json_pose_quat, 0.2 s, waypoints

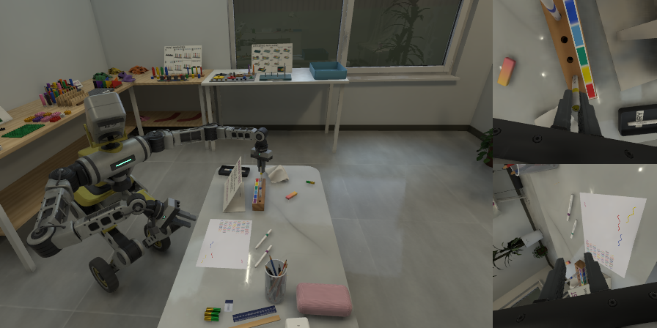R 527 -16 215, 48 64 -60, -48 -39 -79, 29. L 465 564 137, 0 -1 -100, -100 -5 0, 10. Base. Camera 1214 -544 919, -53 69 -49, 80 59 -4
{"right": {"position": [0.527, -0.016, 0.215], "rotation": [0.433, -0.825, 0.346, -0.107], "gripper": 0.029}, "left": {"position": [0.465, 0.564, 0.137], "rotation": [0.002, 0.723, -0.690, 0.004], "gripper": 0.010}, "base": [0.000, 0.000, 0.000]}

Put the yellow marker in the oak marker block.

{"right": {"rotation": [0.436, -0.826, 0.343, -0.101]}, "left": {"position": [0.465, 0.563, 0.125], "rotation": [0.001, 0.722, -0.692, 0.003], "gripper": 0.000}}
